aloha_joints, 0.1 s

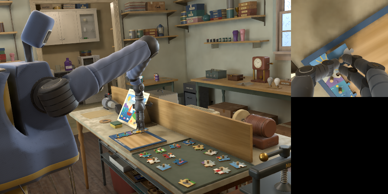R joints 109 -4 -122 82 -61 25 -49, 783 177 71, -3 -3 -100, -72 -70 4, 1, tips 0 -11 176, 15 15 178, -15 8 177. Torso joints 640. Base. Camera -372 -1386 656, 60 78 -20, 78 -62 -8
[1.904, -0.062, -2.132, 1.429, -1.067, 0.429, -0.847, 0.00, 0.000, -0.011, 0.176, 0.015, 0.015, 0.178, -0.015, 0.008, 0.177, 0.640, 0.000, 0.000, 0.000]

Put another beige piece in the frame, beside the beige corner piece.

[1.882, -0.071, -2.136, 1.416, -1.052, 0.402, -0.842, 0.00, 0.000, -0.008, 0.175, 0.015, 0.011, 0.177, -0.015, 0.008, 0.177, 0.640, 0.000, 0.000, 0.000]
